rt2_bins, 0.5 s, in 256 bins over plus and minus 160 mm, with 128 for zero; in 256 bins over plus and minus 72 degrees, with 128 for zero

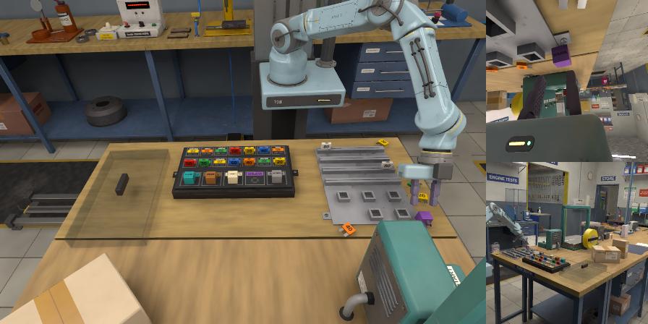R 744 269 923, 57 -7 -82, 6 100 -4, 33. Base. Camera 1219 -159 1485, -75 -3 -66, 0 100 -5

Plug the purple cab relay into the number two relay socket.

0 130 134 122 125 129 131 136 128 128 128
